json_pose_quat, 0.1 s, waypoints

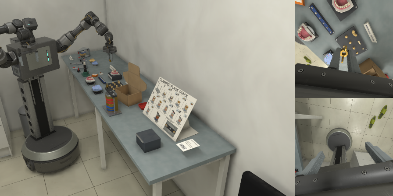R 343 -181 351, 0 0 -100, 0 -100 0, 110. L 522 449 239, 0 0 -100, 94 35 0, 19. Base. Camera 2264 -1037 1039, -59 66 -46, 75 66 -1
{"right": {"position": [0.343, -0.181, 0.351], "rotation": [0.000, -1.000, 0.000, -0.001], "gripper": 0.110}, "left": {"position": [0.522, 0.449, 0.239], "rotation": [0.002, -0.571, -0.821, 0.000], "gripper": 0.019}, "base": [0.000, 0.000, 0.000]}

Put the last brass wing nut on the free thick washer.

{"right": {"position": [0.342, -0.181, 0.350], "rotation": [0.001, -1.000, 0.000, -0.001]}, "left": {"position": [0.541, 0.435, 0.243], "rotation": [0.001, -0.572, -0.820, -0.001], "gripper": 0.007}, "base": [0.000, 0.000, 0.001]}
